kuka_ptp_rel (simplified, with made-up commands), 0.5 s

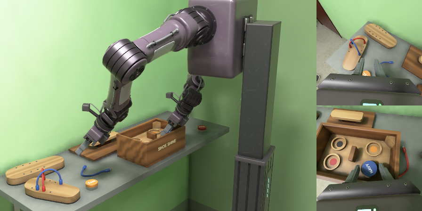R joints 61 34 -132 119 5 -75 -65, 306 -82 92, 56 3 -83, 7 -100 0, 57. L joints 41 80 -92 119 3 -52 -77, 434 349 151, 63 21 -75, 32 -95 0, 29. Torso joints 890. Base. Camera -423 1340 729, 45 -84 -31, -88 -48 0

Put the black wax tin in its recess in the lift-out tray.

R: PTP_REL {A1 1.23, A2 9.11, A3 4.47, A4 9.09, A5 -2.46, A6 -3.66, A7 -1.21}
L: PTP_REL {A1 -0.01, A2 0.00, A3 -0.03, A4 0.13, A5 0.12, A6 -0.15, A7 -0.10}
